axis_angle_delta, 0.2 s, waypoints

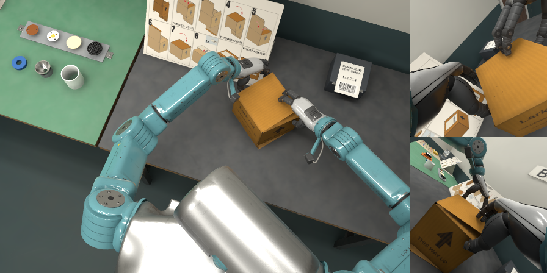R 532 -60 958, 27 35 -90, 56 70 44, 66, tips 15 6 124, 21 87 125, 3 87 125. L 598 69 940, 5 -16 -99, -81 57 -13, 70, tips 15 -4 124, 21 -89 125, 4 -89 125. Base. Camera 10 18 2102, 30 11 -95, 33 -94 0

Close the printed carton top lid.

right position: 0.5 0.0 -0.1; rotation: -0.12 0.36 0.93 1.4; gripper: 6.5; thumb: 0.0 0.0 0.0; index: 0.0 0.0 0.0; middle: 0.0 -0.1 0.0
left position: -0.2 -0.3 0.0; gripper: 7.0; thumb: 0.0 0.1 0.1; index: 0.0 0.0 0.0; middle: 0.1 0.1 0.0
base: 0.0 0.0 0.0
